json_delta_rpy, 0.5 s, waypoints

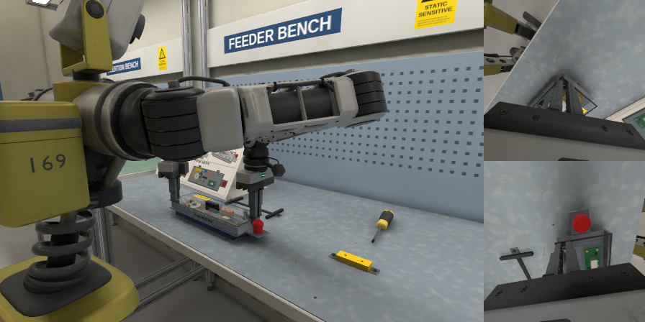R 381 -150 60, 0 0 -100, -100 10 0, 8. L 349 134 61, 0 0 -100, 93 36 0, 8. Base. Camera -221 -506 343, 82 54 -20, 55 -83 0

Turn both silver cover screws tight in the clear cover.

{"right": {"position": {"x": -0.4, "y": 0.1, "z": -1.9}, "rotation": {"roll": 0.1, "pitch": -0.1, "yaw": 36.1}, "grip": 0.21}, "left": {"position": {"x": 0.0, "y": 0.0, "z": -2.0}, "rotation": {"roll": 0.1, "pitch": -0.1, "yaw": 36.4}, "grip": 0.21}, "base": {"forward": 0.1, "left": 0.1, "turn_left": 0.0}}
